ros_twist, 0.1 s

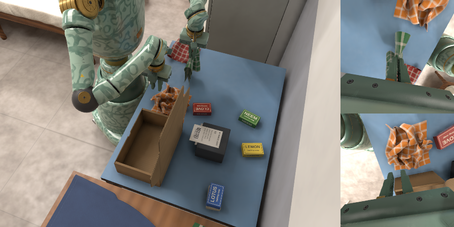R 328 -246 138, -1 0 -100, 100 0 -1, 18. L 413 -35 148, -1 0 -100, -100 -3 1, 4. Base. Camera 638 -946 1063, -19 53 -83, 94 34 0

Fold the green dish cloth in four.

right_twist: {linear: {x: 0.000, y: 0.000, z: 0.000}, angular: {x: 0.00, y: 0.00, z: 0.00}}
right_gripper: {position: 0.018}
left_twist: {linear: {x: -0.006, y: -0.005, z: 0.000}, angular: {x: 0.00, y: 0.01, z: -0.10}}
left_gripper: {position: 0.004}
cmd_vel: {linear: {x: 0.000, y: 0.000}, angular: {z: 0.00}}
